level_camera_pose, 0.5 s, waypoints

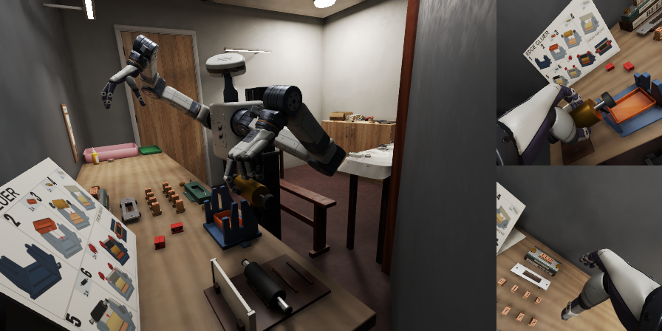R -450 -12 914, 0 100 0, -87 0 -50, 96, tips 15 -12 123, 21 106 124, 4 106 125, -13 107 122, -28 104 102. L -16 201 553, 1 100 -1, 87 0 50, 43, tips 15 -16 124, 24 -74 125, 6 -74 125, -10 -42 56, -22 -42 51. Base. Camera 370, -2 26 96, 100 6 0
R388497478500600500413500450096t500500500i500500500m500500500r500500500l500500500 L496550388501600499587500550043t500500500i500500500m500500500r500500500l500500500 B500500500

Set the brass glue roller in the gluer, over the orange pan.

R388497479 L480553411501600499587500550028t503465490i498519495m499518494r500500501
